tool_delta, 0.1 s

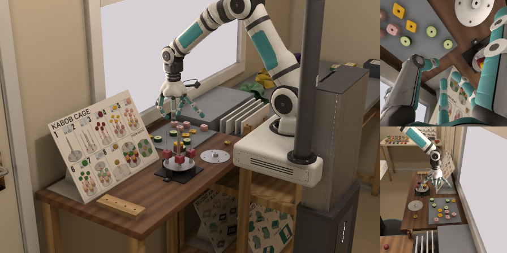R -65 897 2132, 0 100 -2, -59 -1 -81, 38, tips 0 -27 147, 113 -36 129, 15 22 147, -16 22 147, -113 -36 129. Base. Camera 1918, 0 41 91, 100 0 0

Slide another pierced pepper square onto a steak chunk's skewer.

R485470512501500482499t500501500i500500500m500500500r500500500l500500500
